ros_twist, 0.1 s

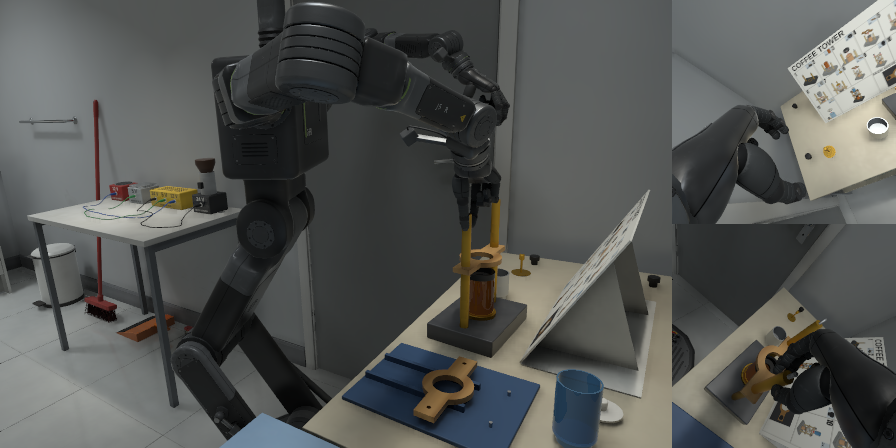R 402 -138 258, 0 0 -100, 23 97 0, 11, tips 15 33 124, 24 59 125, 7 59 125, -10 41 64, -21 40 58. L 449 288 417, 0 0 -100, -95 30 0, 70, tips 15 -4 124, 24 -89 126, 6 -90 126, -10 -40 66, -22 -39 59. Base. Camera 370 -1037 503, -23 94 -27, 97 23 -5

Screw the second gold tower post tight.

right_twist: {linear: {x: 0.000, y: 0.000, z: 0.000}, angular: {x: 0.02, y: 0.07, z: -1.09}}
right_gripper: {position: 0.000}
right_thumb: {thumb_x: 0.003, thumb_y: -0.011, thumb_z: 0.004}
right_index: {index_x: 0.000, index_y: 0.000, index_z: 0.000}
right_middle: {middle_x: 0.000, middle_y: 0.000, middle_z: 0.000}
right_ring: {ring_x: 0.000, ring_y: 0.001, ring_z: -0.018}
right_little: {little_x: 0.006, little_y: -0.002, little_z: -0.019}
left_twist: {linear: {x: 0.000, y: 0.000, z: 0.000}, angular: {x: 0.00, y: 0.00, z: 0.00}}
left_gripper: {position: 0.071}
left_thumb: {thumb_x: 0.000, thumb_y: 0.000, thumb_z: 0.000}
left_index: {index_x: 0.000, index_y: 0.000, index_z: 0.000}
left_middle: {middle_x: 0.000, middle_y: 0.000, middle_z: 0.000}
left_ring: {ring_x: 0.000, ring_y: 0.000, ring_z: 0.000}
left_little: {little_x: 0.000, little_y: 0.000, little_z: 0.000}
cmd_vel: {linear: {x: 0.000, y: 0.000}, angular: {z: 0.00}}
